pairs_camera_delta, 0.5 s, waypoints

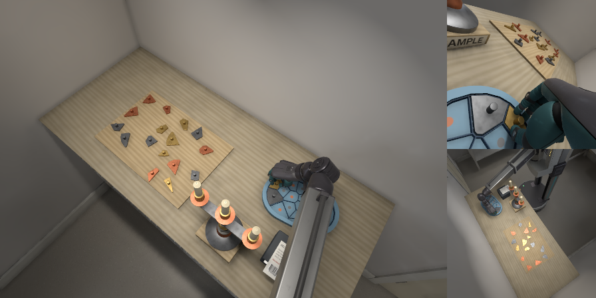R 206 130 1004, -1 49 87, -88 -42 22, 14, tips 15 34 121, 24 65 123, 6 61 122, -8 30 73, -18 31 65. Base. Camera 971, 1 -49 -87

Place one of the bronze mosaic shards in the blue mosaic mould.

position x=+1 y=-8 z=-12 grip=+4 thumb thumb_x=+0 thumb_y=-2 thumb_z=+0 index index_x=+0 index_y=-2 index_z=+0 middle middle_x=+0 middle_y=+5 middle_z=+0 ring ring_x=+0 ring_y=+0 ring_z=+0 little little_x=+0 little_y=+0 little_z=+1 | base forward=+0 left=+0 turn_left=+0.0
